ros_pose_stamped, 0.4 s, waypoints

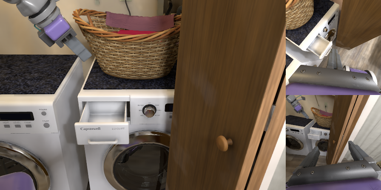R 376 -32 1184, 39 88 -27, 89 -28 35, 94. L 287 535 1110, 58 12 -81, 6 -99 -11, 0. Camera 192 -63 1311, 36 80 -48, 92 -40 1
right_pose: {position: {x: 0.3760, y: -0.0321, z: 1.1836}, orientation: {x: -0.575, y: -0.552, z: -0.557, w: 0.232}}
right_gripper: {position: 0.0940}
left_pose: {position: {x: 0.2865, y: 0.5353, z: 1.1100}, orientation: {x: -0.950, y: -0.010, z: -0.306, w: 0.062}}
left_gripper: {position: 0.0000}

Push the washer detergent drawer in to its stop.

right_pose: {position: {x: 0.3761, y: -0.0319, z: 1.1836}, orientation: {x: -0.575, y: -0.552, z: -0.557, w: 0.232}}
left_pose: {position: {x: 0.2977, y: 0.5562, z: 0.9775}, orientation: {x: -0.948, y: -0.239, z: -0.202, w: 0.052}}
